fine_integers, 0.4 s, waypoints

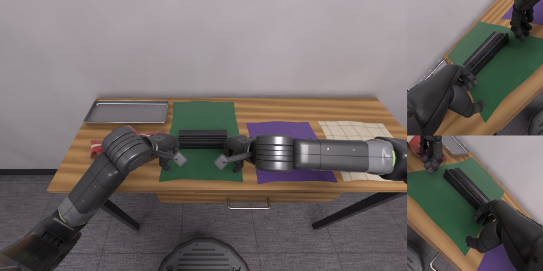R 370 -89 875, -4 4 -100, 97 26 -3, 37, tips 15 21 124, 21 73 125, 4 73 125, -13 74 121, -28 76 109. L 375 101 879, -4 -4 -100, -96 26 3, 38, tips 15 -20 124, 21 -73 125, 3 -73 125, -13 -74 121, -28 -75 109. Base. Head 0 50. Camera 87 0 1377, 61 0 -79, 0 -100 0
37034,-8911,87480,-18776,-24467,-176,3745,1492,2060,12394,2109,7328,12537,396,7282,12492,-1281,7354,12148,-2766,7579,10939,37453,10128,87890,18735,-24488,166,3803,1458,-2036,12396,2094,-7337,12532,348,-7340,12500,-1296,-7372,12123,-2780,-7522,10931,0,0,0,2,8721

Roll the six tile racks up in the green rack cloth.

36219,-8347,84591,-18771,-24475,-187,3790,1504,2035,12396,2106,7373,12535,399,7289,12489,-1276,7341,12143,-2761,7598,10938,36624,9610,84620,18717,-24487,162,3824,1469,-2010,12398,2091,-7353,12462,351,-7348,12496,-1293,-7378,12119,-2776,-7541,10931,5,-9,1,10,8717
